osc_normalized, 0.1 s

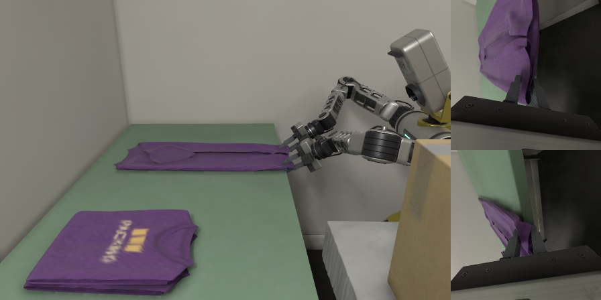R 533 -170 807, 81 9 -57, -57 -6 -82, 21. L 529 -8 806, 78 -25 -58, -55 18 -82, 22. Base. Camera 643 1213 1371, 9 -92 -38, -100 -9 -2

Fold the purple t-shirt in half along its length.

[-0.010, 0.001, 0.003, 0.000, 0.000, 0.000, 0.76, -0.006, -0.003, 0.004, 0.000, 0.000, 0.000, 0.78, 0.000, 0.000, 0.000]
